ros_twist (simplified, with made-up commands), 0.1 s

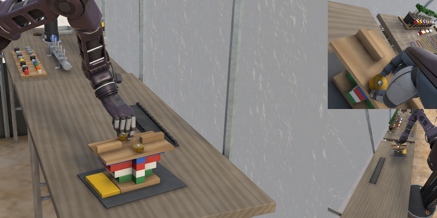R 318 -426 123, 0 1 -100, 20 -98 -1, 12, tips 12 23 104, 13 57 105, 6 38 52, -8 36 47, -18 35 43. Base. Camera -357 -1494 676, 57 75 -35, 80 -60 2

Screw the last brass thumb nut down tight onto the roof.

twist: {linear: {x: 0.000, y: 0.000, z: 0.000}, angular: {x: -0.04, y: 0.08, z: -0.61}}
gripper: {position: 0.000}
thumb: {thumb_x: 0.000, thumb_y: 0.000, thumb_z: 0.000}
index: {index_x: 0.000, index_y: 0.000, index_z: 0.000}
middle: {middle_x: 0.000, middle_y: 0.000, middle_z: 0.000}
ring: {ring_x: 0.000, ring_y: 0.000, ring_z: 0.000}
little: {little_x: 0.000, little_y: 0.000, little_z: 0.000}
cmd_vel: {linear: {x: 0.000, y: 0.000}, angular: {z: 0.00}}
